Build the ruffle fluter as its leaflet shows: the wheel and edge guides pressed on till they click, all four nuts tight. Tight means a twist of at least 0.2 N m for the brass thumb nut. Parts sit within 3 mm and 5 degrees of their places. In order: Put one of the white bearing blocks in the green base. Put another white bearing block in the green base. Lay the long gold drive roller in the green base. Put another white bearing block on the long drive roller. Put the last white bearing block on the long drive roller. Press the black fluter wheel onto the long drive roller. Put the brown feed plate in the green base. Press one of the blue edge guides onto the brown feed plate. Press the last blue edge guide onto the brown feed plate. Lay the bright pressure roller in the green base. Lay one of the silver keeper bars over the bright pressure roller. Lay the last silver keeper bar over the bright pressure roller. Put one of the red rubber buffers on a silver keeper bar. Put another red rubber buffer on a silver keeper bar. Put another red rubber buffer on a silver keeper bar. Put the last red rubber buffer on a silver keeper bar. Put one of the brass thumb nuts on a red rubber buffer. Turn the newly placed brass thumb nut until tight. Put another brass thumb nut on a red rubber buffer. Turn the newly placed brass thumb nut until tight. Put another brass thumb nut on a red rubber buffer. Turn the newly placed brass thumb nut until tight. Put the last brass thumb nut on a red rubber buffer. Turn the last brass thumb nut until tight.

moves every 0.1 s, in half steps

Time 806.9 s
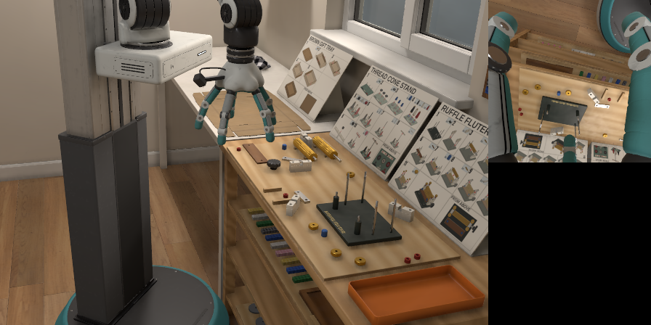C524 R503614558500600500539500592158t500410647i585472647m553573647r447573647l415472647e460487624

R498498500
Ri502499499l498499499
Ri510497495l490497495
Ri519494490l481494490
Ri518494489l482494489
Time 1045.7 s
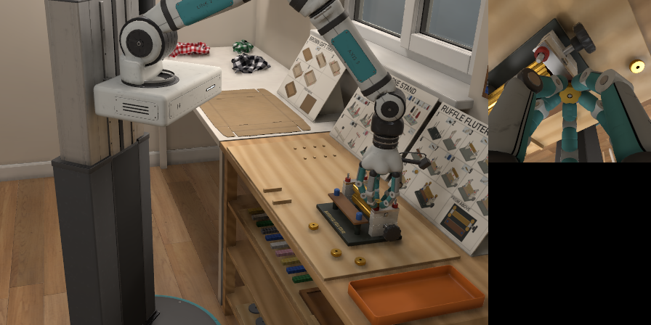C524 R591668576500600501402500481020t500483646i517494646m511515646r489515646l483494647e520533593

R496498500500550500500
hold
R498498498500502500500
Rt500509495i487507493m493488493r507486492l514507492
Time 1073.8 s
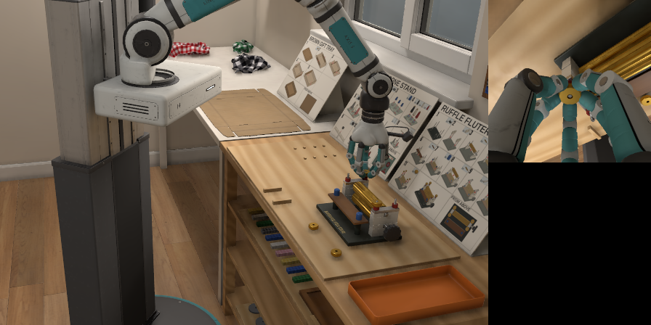C524 R592668620500600500404500474021t500483646i517495647m511516647r489516647l482495647e521531616

R496496498500492498500
R496492498500454498500t500499500i501500500m500500499r500500499
R496490498500416500500m501500499r500501499l500500499
R496490498498400500500t500497499i503499499m503502499r499503499l498500499
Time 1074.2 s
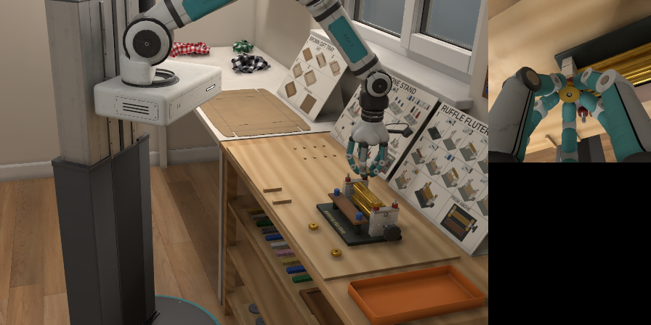C524 R592667620501600500417501444025t500480647i519495647m511517647r487517647l481494648e520530616

R498494500498396500500t500496499i504499500m503503500r498504500l496499499
R498498500500396500500r498503500
R498498498500398500500t500499500r499501500
R496498498500398500500i501499499
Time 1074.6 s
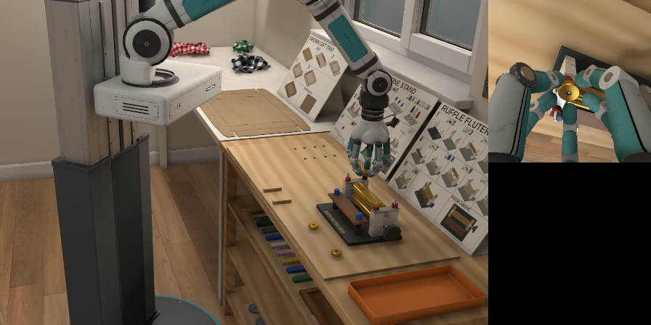C524 R592666620501600500481500402032t500477646i522494647m514519647r486520646l477493647e520530616

R496498500500396500500
R498498500500396500500t500499501i500499500
R498498498498398500500l501500500
R498498498498398500500
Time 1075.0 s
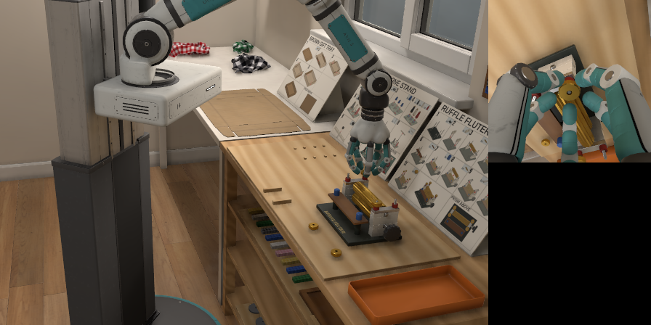C524 R592666620501600500555499417032t500476647i523493647m514520647r486520646l477493647e520530616

R498498500500398500500
R498498498500396500500
R498498498500396500500
R498498498500398500500
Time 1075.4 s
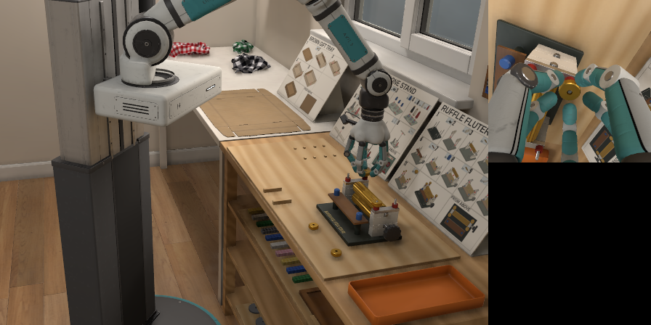C524 R592666620501600500598499480032t500476647i523493647m514520647r486520646l478493647e520530616

R498498498498398500500
R498498500498398500500
R496496500500398500500
R496496498500396500500
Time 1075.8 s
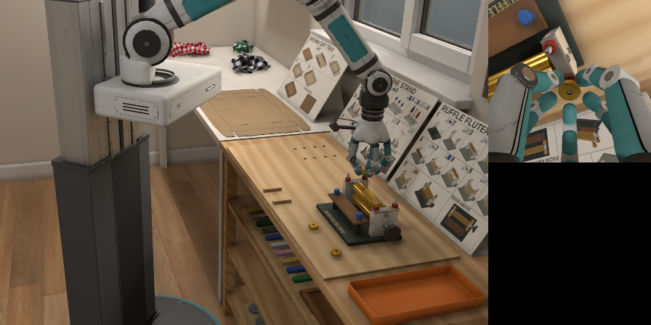C524 R592666620501600500584499554032t500476647i523493647m514520647r486520646l478493647e520530616

R498498498500396500500
R498498500498398500500
R498498500498398500500
R498498500500398500500
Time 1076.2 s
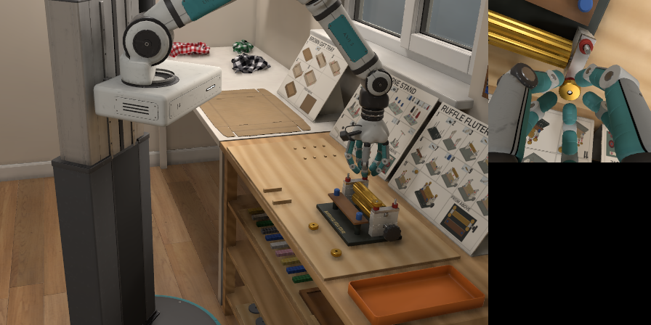C524 R592666620500600500522500598032t500476647i523493647m514520647r486520646l478493647e520530616

R498498498500398500500
R498498498500396500500
R498498498500396500500
R498498498500398500500
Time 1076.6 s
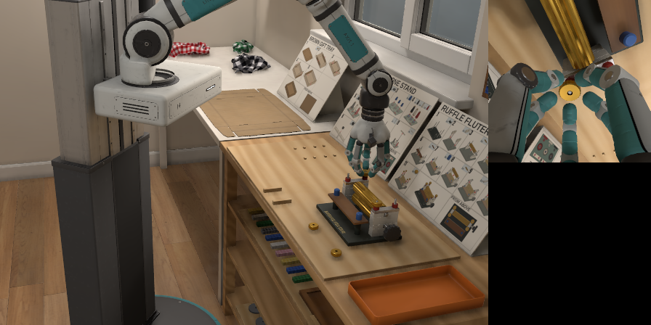C524 R592666620500600500447500585032t500476647i523493647m514520647r486520646l478493647e520530616

R498496498500398500500
R498496500500398498500
R498498500500410498500
R496498498500448500500
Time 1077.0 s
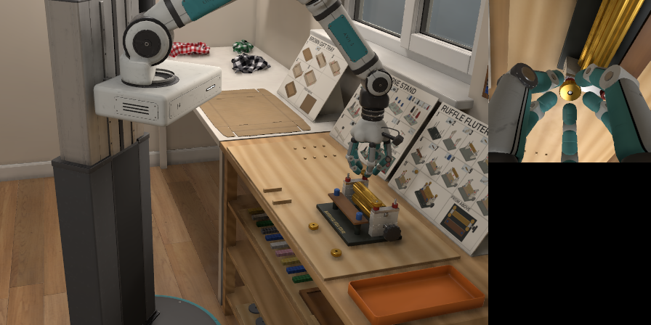C524 R592666620501600500404501527032t500476647i523493647m514520647r486520646l478493647e520530616

hold
hold
R498504500t500501500i499501500
R498508500t500505500i495502500m498497500r502497500l504501500
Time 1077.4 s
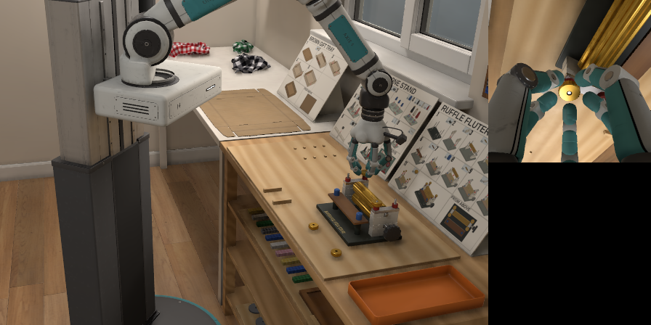C524 R592667620500600500402500520032t500476647i522493647m514520647r486520646l478493647e521531616

Rt500506500i495502500m497496500r503496500l505501500
Rt500506500i494502500m497496500r503496500l505502500
Rt500506500i494502500m497496500r503496500l505502500
R498498500500508500500t500500499i499500499r503496500l501500500
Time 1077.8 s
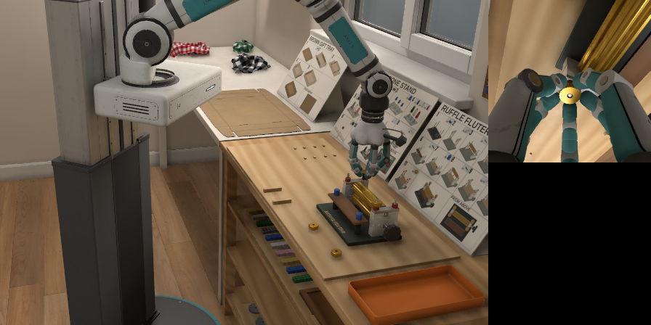C524 R592668620500600500402500520023t500482648i518494648m512516647r488516647l481494647e521531616

R498498500500546500500t500504497i493502496m497496497r503496497l505502497
R498500500500584500500t500510494i486504492m493490493r506490493l512504493
R498498498500600498500t500515493i480507489m489486490r509486490l518505490
R498496500500604498500t500514493i480508488m489485490r509485490l518505489
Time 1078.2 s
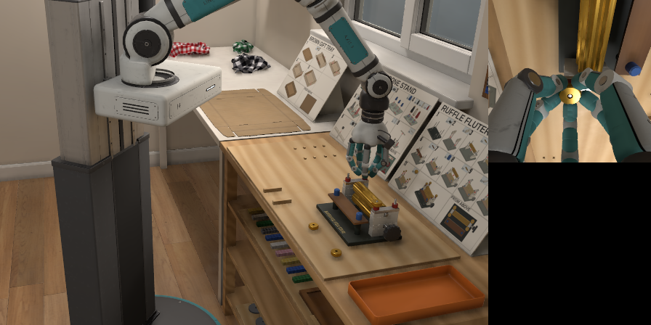C524 R592668620500600500425501566020t500483646i517494647m511515646r490516646l483495646e521531616

R498496500500604500500
R498496500500602500500
R498496500500602500500l517505490
R498496500502604500500
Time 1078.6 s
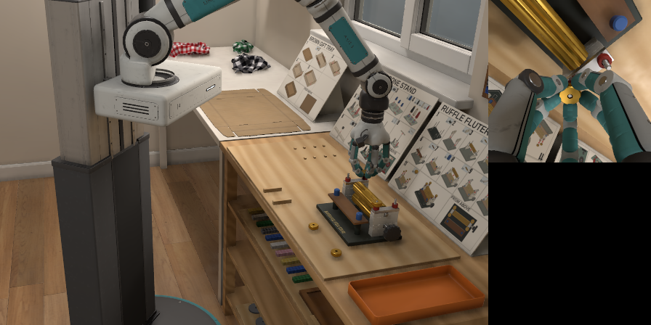C524 R592668620500600499493501600020t500483647i517494647m511515646r490515646l483494646e521531616

R498496500502604498500
R498496500500602498500
R500496500500602500500
R500498500502604500500
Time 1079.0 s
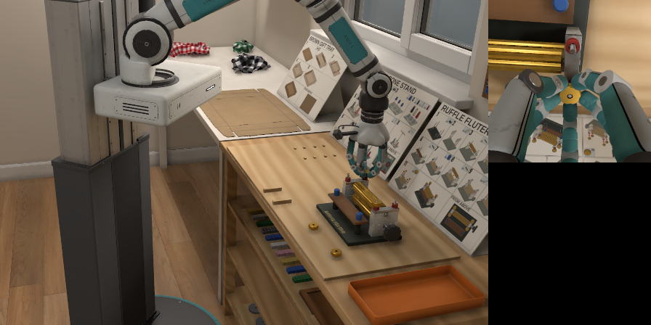C524 R592668620500600499565501576020t500483647i517494647m511515646r490515646l483494646e521531616

R500496500502604498500
R500496500500604498500
R500498500500602500500
R500496500500602500500i482509488
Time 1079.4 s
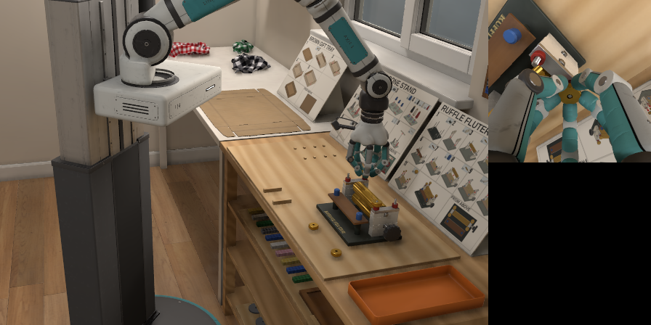C524 R592668620500600499600500508020t500483647i517494647m511515646r489515646l483494646e521532616

R500496500500604498500
R500498500500604498500
R500496498502602498500
R500496498502602498500
